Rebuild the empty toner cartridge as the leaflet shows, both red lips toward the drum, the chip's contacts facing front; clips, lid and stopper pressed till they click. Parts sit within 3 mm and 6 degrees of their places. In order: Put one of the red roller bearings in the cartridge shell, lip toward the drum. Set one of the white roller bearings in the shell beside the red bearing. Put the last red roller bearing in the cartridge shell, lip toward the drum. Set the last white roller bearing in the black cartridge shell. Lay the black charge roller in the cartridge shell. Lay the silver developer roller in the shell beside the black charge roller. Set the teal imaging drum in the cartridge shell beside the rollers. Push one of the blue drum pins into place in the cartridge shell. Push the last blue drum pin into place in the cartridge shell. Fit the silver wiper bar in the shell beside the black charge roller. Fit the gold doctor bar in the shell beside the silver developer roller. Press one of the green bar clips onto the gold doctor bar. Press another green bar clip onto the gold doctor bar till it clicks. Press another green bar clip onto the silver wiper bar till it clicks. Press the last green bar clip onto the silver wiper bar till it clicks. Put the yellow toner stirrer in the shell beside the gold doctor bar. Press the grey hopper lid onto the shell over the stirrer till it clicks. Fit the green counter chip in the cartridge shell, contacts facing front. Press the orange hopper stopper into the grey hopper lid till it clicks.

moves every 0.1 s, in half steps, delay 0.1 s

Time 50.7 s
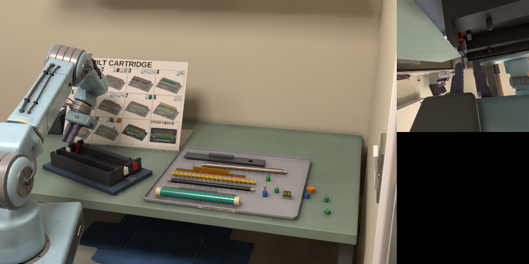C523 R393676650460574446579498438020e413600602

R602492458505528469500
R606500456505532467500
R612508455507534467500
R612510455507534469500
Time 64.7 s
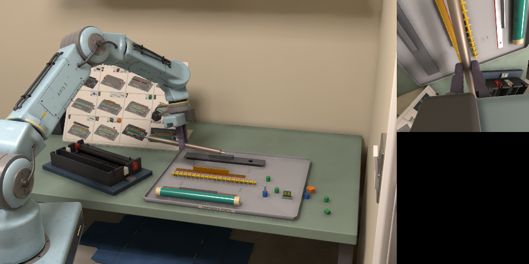C523 R482676632512595471462478410015e426591593

R371494500483512508500e423488517
R374494502483512508500
R372494502483514508500
R374494502483512508500
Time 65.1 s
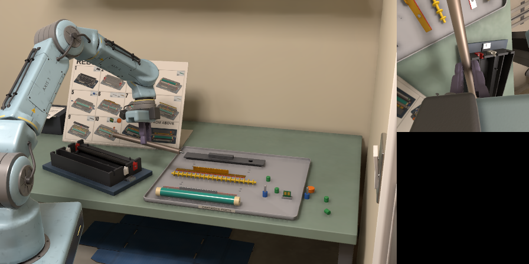C523 R451674632503590457454464419015e407587597

R372498502482512506500
R374504502482512506500
R394518502484510506500
R416532502488508505500
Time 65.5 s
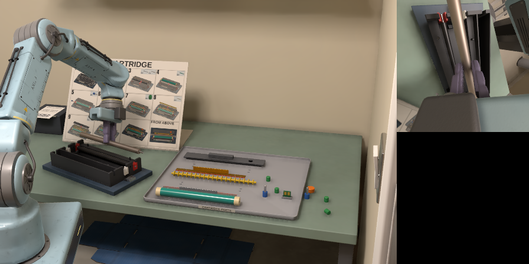C523 R425675632496585447450452428015e394587598

R450538501492504503500
R478536500
R496522500
hold
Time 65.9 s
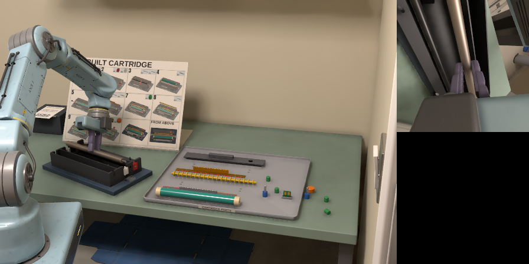C523 R418682632494582444449449431015e391591601

hold
hold
R500502500
R500506500
R500510500
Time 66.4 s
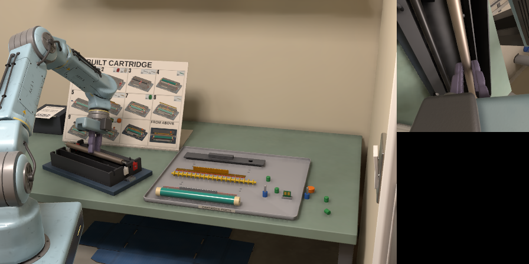C523 R418683632494583444449449431015e391592601

R500510500
R500510500
R500510500
R500508500
